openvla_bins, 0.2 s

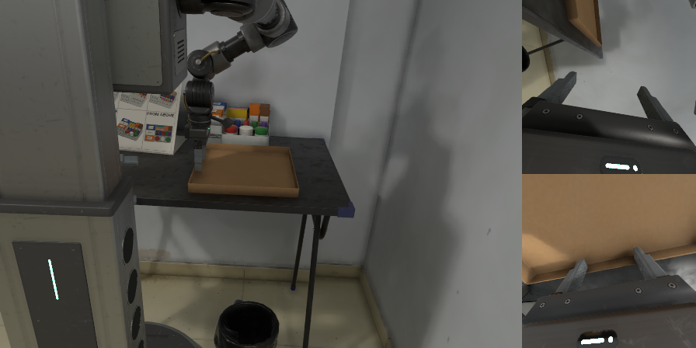R -185 -38 1154, -6 91 41, 1 41 -91, 84. L -285 16 826, 93 0 36, 25 -72 -64, 110. Base. Camera 1193, 6 -91 -41

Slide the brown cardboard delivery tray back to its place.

122 128 128 128 128 128 196 128 128 128 128 128 128 255 128 128 128
